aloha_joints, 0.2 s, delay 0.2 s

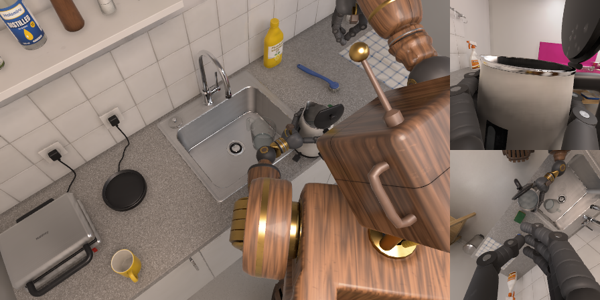R joints 112 -24 1 9 -111 -65, 664 44 1462, 0 0 -100, 0 100 0, 0, tips 0 -9 145, 23 2 146, 0 6 148, -23 2 146. L joints 8 1 76 105 -52 -13, 637 69 1060, 63 -76 12, -77 -64 0, 120, tips 0 68 146, 23 -65 147, 0 -69 147, -23 -74 145. Torso joints 936. Camera -159 215 2133, 51 15 -85, 15 -99 -8
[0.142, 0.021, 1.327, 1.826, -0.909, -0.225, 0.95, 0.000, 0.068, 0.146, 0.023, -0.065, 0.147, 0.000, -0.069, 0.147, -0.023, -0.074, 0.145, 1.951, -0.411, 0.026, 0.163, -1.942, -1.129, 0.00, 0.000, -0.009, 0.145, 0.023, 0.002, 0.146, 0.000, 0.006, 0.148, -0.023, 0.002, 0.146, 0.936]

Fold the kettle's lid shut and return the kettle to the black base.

[0.140, 0.023, 1.330, 1.829, -0.909, -0.225, 0.83, 0.000, 0.035, 0.150, 0.023, -0.043, 0.150, 0.000, -0.050, 0.151, -0.023, -0.061, 0.150, 1.948, -0.412, 0.032, 0.162, -1.946, -1.127, 0.00, 0.000, -0.006, 0.144, 0.023, 0.002, 0.146, 0.000, 0.003, 0.146, -0.023, 0.002, 0.146, 0.937]
